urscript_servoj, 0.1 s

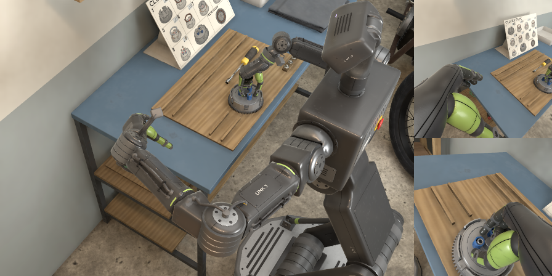R joints 8 41 -10 110 67 -72 -9, 409 -212 69, -17 26 -95, 82 58 1, 15, tips 15 26 124, 15 68 125, 7 44 74, -10 40 65, -22 39 59. L joints -16 104 19 101 146 -55 -5, 424 306 358, -21 -61 -77, -94 33 -1, 96, tips 15 12 123, 21 -106 124, 4 -106 125, -13 -107 122, -28 -104 102. Torso joints 465. Base. Camera -167 980 1434, 34 -53 -78, -84 -55 1
servoj([0.1318, 0.7109, -0.1761, 1.9121, 1.1758, -1.2550, -0.1561]) # right
rq_move(216) # right
set_thumb([0.015, 0.026, 0.124]) # right
set_index([0.015, 0.068, 0.125]) # right
set_middle([0.007, 0.044, 0.074]) # right
set_ring([-0.010, 0.040, 0.065]) # right
set_little([-0.022, 0.039, 0.059]) # right
servoj([-0.2834, 1.8102, 0.3270, 1.7620, 2.5489, -0.9633, -0.0849]) # left
rq_move(0) # left
set_thumb([0.015, 0.012, 0.123]) # left
set_index([0.021, -0.106, 0.124]) # left
set_middle([0.004, -0.106, 0.125]) # left
set_ring([-0.013, -0.107, 0.122]) # left
set_little([-0.028, -0.104, 0.102]) # left
set_torso([0.465])
set_base([0.000, 0.000, 0.0000])

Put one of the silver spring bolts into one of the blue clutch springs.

servoj([0.1529, 0.7265, -0.1674, 1.9445, 1.1892, -1.2853, -0.1186]) # right
rq_move(217) # right
set_middle([0.007, 0.043, 0.074]) # right
set_little([-0.021, 0.039, 0.059]) # right
set_base([0.000, 0.000, -0.0001])
